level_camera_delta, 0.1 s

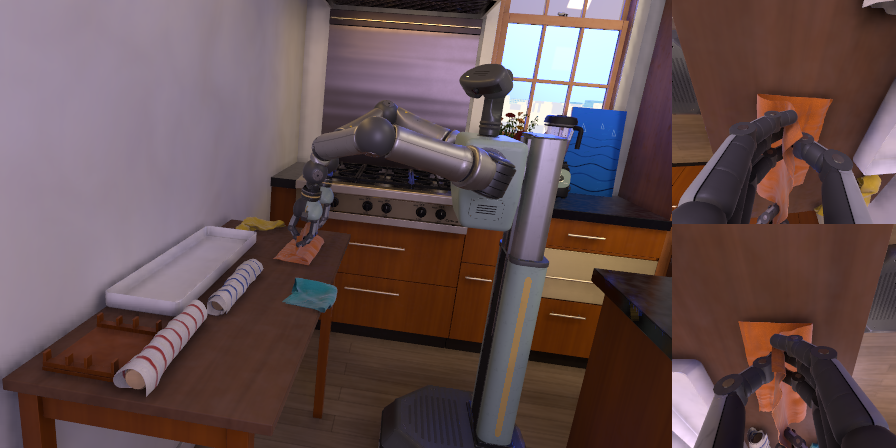R -38 471 1675, -13 99 -7, 98 12 -15, 0, tips 0 -10 145, 23 -6 144, 0 6 149, -23 -3 145. L -70 471 1478, -12 99 11, -98 -13 14, 0, tips 0 9 145, 23 5 144, 0 -6 148, -23 3 145. Base. Camera 545, 2 27 96, 100 -8 0

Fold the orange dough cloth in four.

R489509503501500494500t500510496i500500500m500489496r500498499 L489509501499500495501t500489495i500500500m500511495r500502499 B500500500
